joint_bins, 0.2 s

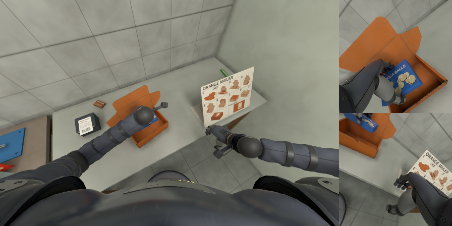R joints 31 74 -81 137 5 -51 69, 330 -221 165, 0 1 -100, 94 34 0, 60, tips 15 10 124, 21 85 125, 4 84 125, -12 85 121, -27 83 111. L joints 22 25 -52 116 -4 -105 81, 453 139 170, -1 0 -100, -84 -54 1, 81, tips 16 -1 124, 21 -98 126, 4 -96 125, -12 -95 122, -28 -93 108. Torso joints 848. Base. Head 0 58. Camera 119 0 765, 53 0 -85, 0 -100 0

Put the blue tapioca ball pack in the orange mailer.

128 128 128 128 128 128 128 159 128 128 128 128 128 128 128 128 128 128 128 128 128 128 128 123 122 130 106 120 139 141 177 128 128 128 128 128 128 128 128 128 128 128 128 128 128 128 128 128 128 128 128 128
